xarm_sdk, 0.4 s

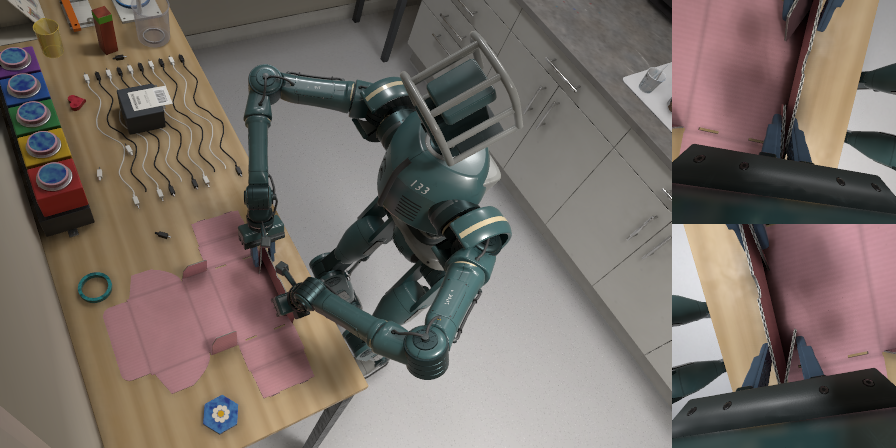R 441 -53 41, 1 34 -94, 100 -1 1, 34. L 436 88 41, 4 -35 -94, -100 -2 -4, 9. Base. Camera 801 602 1415, -36 -42 -83, -89 43 17
right.set_servo_cartesian([440.5, -53.4, 40.7, 179.3, -19.6, 89.7])
right.set_gripper_position(261)
left.set_servo_cartesian([435.7, 87.9, 40.9, -177.7, -20.2, -89.8])
left.set_gripper_position(72)
base.move(0.0, 0.0, 0.0)

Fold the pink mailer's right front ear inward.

right.set_servo_cartesian([440.7, -51.8, 40.6, 178.9, -19.7, 89.9])
right.set_gripper_position(2)
left.set_servo_cartesian([435.7, 87.8, 40.8, -177.7, -20.2, -89.9])
left.set_gripper_position(0)
base.move(-0.1, 0.0, 0.0)
